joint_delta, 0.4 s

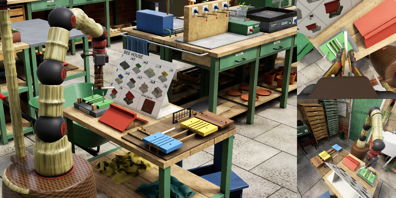R joints -33 12 10 94 2 65 59, 494 315 149, -4 2 -100, -45 -89 0, 9. Torso joints 52. Base. Camera -760 -1544 952, 60 71 -37, 76 -65 -1

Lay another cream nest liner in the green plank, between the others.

R448557503451513519263501 B500500500
